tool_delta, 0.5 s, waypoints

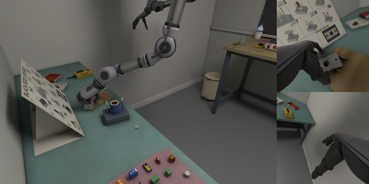R 12 270 1564, 0 100 0, -97 0 25, 96, tips 15 -12 123, 26 105 124, 5 106 125, -16 106 122, -40 102 103. L -296 527 801, -15 96 24, 94 6 32, 39, tips 16 -9 116, 24 -83 117, 5 -43 74, -11 -40 66, -27 -38 60. Base. Camera 564, -1 51 86, 100 2 0

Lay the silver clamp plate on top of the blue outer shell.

R500500500 L497500521500500500499t500500500i500501500m500500499r500500500l500500500 B500500500
